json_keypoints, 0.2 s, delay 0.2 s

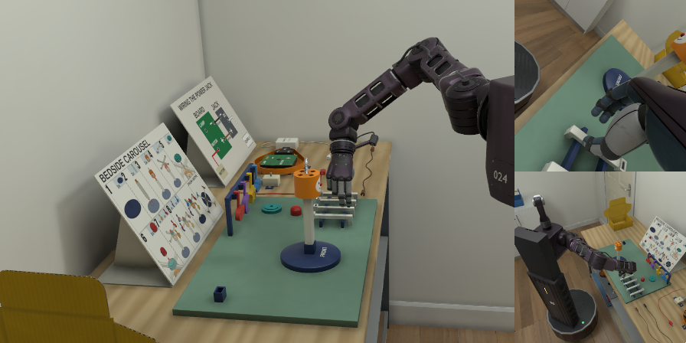R 150 -497 85, 0 0 -100, 65 76 0, 26, tips 13 20 104, 20 58 105, 5 58 105, -8 33 56, -18 33 50. Base. Camera 1028 799 730, -41 -85 -34, -88 46 -7
{"arm": {"points": [149.4, -497.5, 205.4, 134.9, -514.6, 85.3, 164.5, -480.0, 85.5], "thumb": [12.7, 20.3, 104.0], "index": [19.9, 58.4, 105.1], "middle": [4.8, 58.3, 104.9], "ring": [-7.9, 33.4, 55.8], "little": [-17.9, 32.9, 49.8]}, "base": [0.0, 0.0, 0.000]}

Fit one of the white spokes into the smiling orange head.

{"arm": {"points": [148.8, -498.2, 182.9, 134.1, -515.5, 62.8, 164.1, -480.4, 63.0], "thumb": [12.7, 19.3, 104.0], "index": [19.9, 58.6, 105.2], "middle": [4.8, 59.2, 104.6], "ring": [-7.9, 33.4, 56.0], "little": [-17.8, 32.9, 49.6]}}
